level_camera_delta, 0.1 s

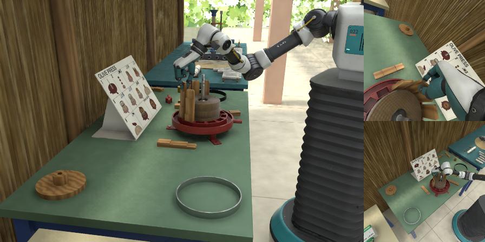R 8 353 1308, -4 100 0, -93 -3 -35, 0, tips 16 35 124, 17 55 126, 7 45 63, -10 43 56, -22 42 51. Base. Camera 560, 0 36 93, 100 0 0

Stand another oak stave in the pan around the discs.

R500506500t501511496i502488496r500499500l500500500 B500500500
